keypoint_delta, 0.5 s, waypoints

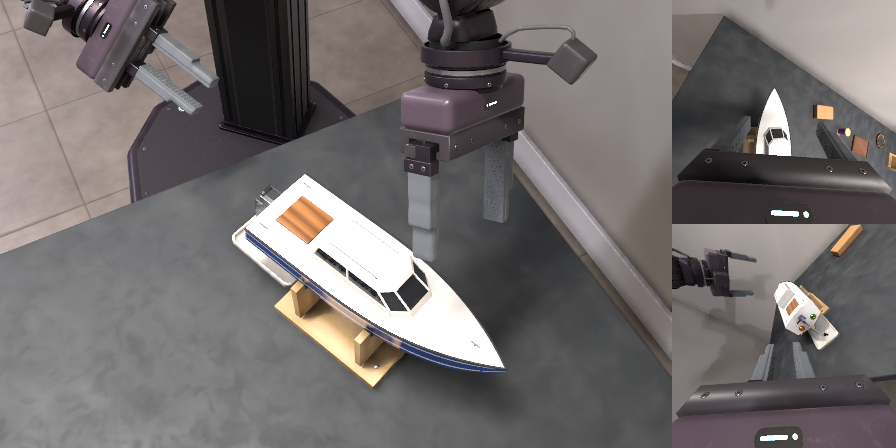R -139 630 564, 79 30 -53, -55 72 -42, 25. L 113 562 356, 5 81 -59, -67 -41 -62, 95. Camera 781, 1 85 53, 100 -1 0

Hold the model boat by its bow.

R535553484480487466490490485 L500541481515504499499503515
